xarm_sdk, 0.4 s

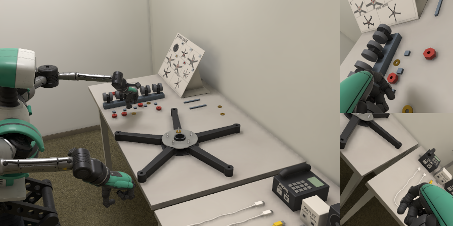R 353 -456 184, 0 0 -100, 96 27 0, 17, tips 16 24 106, 17 69 108, 6 44 75, -10 40 67, -19 34 62. L 643 414 51, 1 0 -100, -68 -73 0, 20, tips 17 -22 106, 17 -72 107, 6 -43 75, -10 -40 66, -21 -39 60. Base. Camera 182 -1361 954, 31 83 -46, 93 -37 -3
right.set_servo_cartesian([353.5, -455.9, 183.6, 180.0, 0.3, 105.5])
right.set_gripper_position(153)
right.move_thumb(16.3, 23.7, 106.1)
right.move_index(17.3, 68.5, 107.6)
right.move_middle(6.0, 43.5, 74.8)
right.move_ring(-9.8, 40.3, 66.6)
right.move_little(-19.4, 33.8, 62.2)
left.set_servo_cartesian([643.0, 413.6, 50.7, -179.8, -0.2, -42.7])
left.set_gripper_position(178)
left.move_thumb(17.2, -22.4, 106.2)
left.move_index(16.9, -71.6, 107.4)
left.move_middle(6.2, -43.4, 74.8)
left.move_ring(-9.8, -40.3, 66.2)
left.move_little(-20.8, -39.1, 59.8)
base.move(0.0, 0.0, 0.0)

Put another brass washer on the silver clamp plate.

right.set_servo_cartesian([353.7, -456.1, 183.2, 180.0, 0.3, 105.6])
right.set_gripper_position(152)
right.move_thumb(16.9, 24.3, 106.5)
right.move_index(17.3, 68.7, 107.7)
right.move_middle(6.0, 44.3, 74.5)
right.move_ring(-9.9, 40.3, 66.7)
right.move_little(-18.9, 33.8, 62.2)
left.set_servo_cartesian([643.5, 428.4, 50.1, -179.7, 0.0, -40.2])
left.set_gripper_position(182)
left.move_thumb(16.5, -21.8, 105.9)
left.move_middle(6.5, -43.5, 74.3)
left.move_ring(-9.9, -40.3, 66.5)
left.move_little(-21.4, -39.2, 59.5)
base.move(-0.2, -0.2, 0.0)
